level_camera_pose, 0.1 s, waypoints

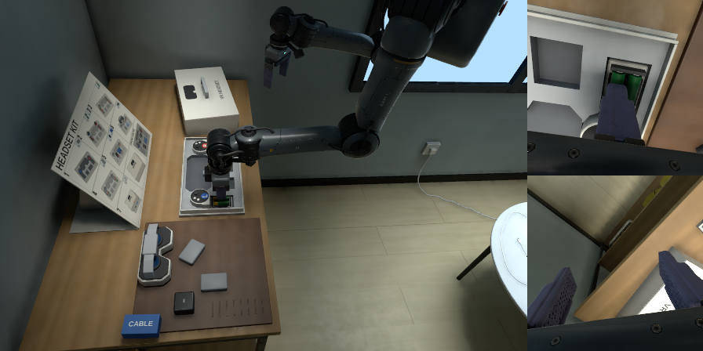R 98 683 1117, 0 100 0, -56 0 -83, 94. L -64 842 686, 1 100 0, 10 0 -99, 0. Base. Camera 882, 6 73 68, 100 -8 0
R525671529500600500444500417094 L484710422501600500510500401000 B500500500

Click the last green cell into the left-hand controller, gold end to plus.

L484708421500600500510500401000
